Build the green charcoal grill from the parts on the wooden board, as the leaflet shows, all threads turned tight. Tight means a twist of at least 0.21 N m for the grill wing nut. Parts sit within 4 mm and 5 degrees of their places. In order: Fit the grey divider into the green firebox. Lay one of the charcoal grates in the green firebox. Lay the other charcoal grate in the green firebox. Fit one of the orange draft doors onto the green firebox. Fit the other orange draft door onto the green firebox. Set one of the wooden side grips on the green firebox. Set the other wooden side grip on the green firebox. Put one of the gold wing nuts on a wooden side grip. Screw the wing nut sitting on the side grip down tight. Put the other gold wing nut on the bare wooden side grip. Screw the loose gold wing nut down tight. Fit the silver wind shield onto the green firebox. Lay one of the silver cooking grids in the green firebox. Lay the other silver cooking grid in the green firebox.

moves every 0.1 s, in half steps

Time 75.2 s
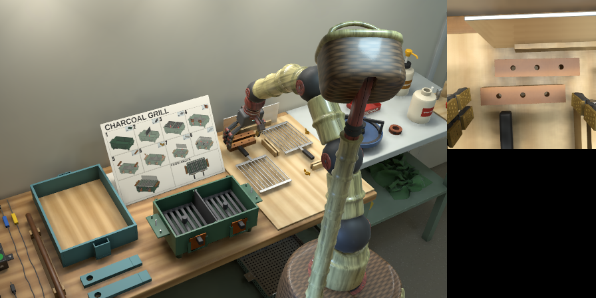C538 R536832686487597521585500552132e580705592

R500534504
R500524504
R500510502
hold
hold
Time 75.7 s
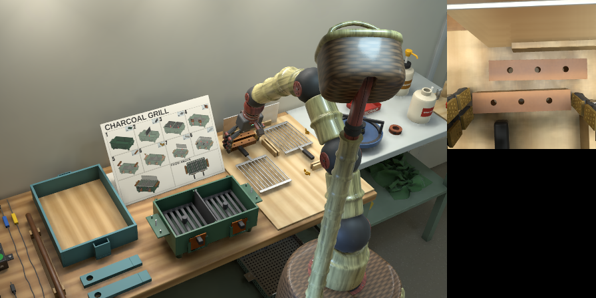C538 R536837687487597521585500552132e579708595

R500496498500500498460
R500496498500500498460
R498496498500500500460
R500496498
hold
